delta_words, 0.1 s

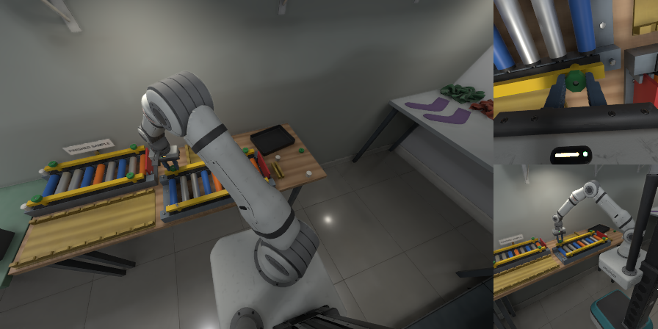R -351 639 475, 0 100 0, -98 0 -20, 29. Base. Camera 740, 0 79 61, 100 0 0

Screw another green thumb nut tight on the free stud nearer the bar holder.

R right 1 cw 28 close 10 B500500500
